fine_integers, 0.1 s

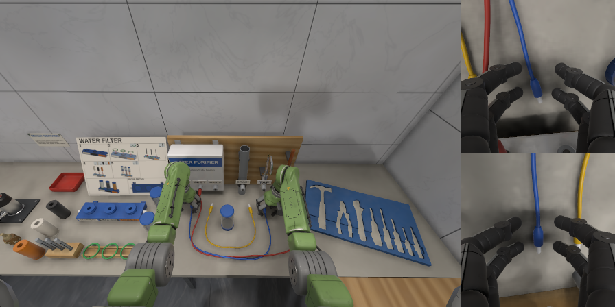R 541 -164 34, -1 18 -98, -8 98 18, 39, tips 19 -27 146, 18 28 146, -18 27 146, -18 -27 146. L 557 200 35, 0 -1 -100, 19 98 -1, 39, tips 19 27 146, 18 -27 146, -18 -28 147, -18 27 147. Base. Camera 114 1 828, 71 0 -70, 1 -100 0
54069,-16429,3378,1265,-31199,-2764,3872,1862,-2709,14621,1842,2762,14640,-1842,2731,14621,-1842,-2738,14635,55653,19991,3465,3047,31240,-157,3888,1879,2741,14628,1842,-2748,14636,-1842,-2798,14715,-1842,2688,14657,0,0,0

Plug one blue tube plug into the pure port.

54069,-16202,2008,1252,-31197,-2773,3844,1862,-2708,14626,1842,2798,14648,-1842,2754,14608,-1842,-2781,14621,55756,19839,1682,3732,31196,108,3907,1879,2730,14625,1842,-2769,14618,-1842,-2815,14734,-1842,2677,14663,-2,-2,0
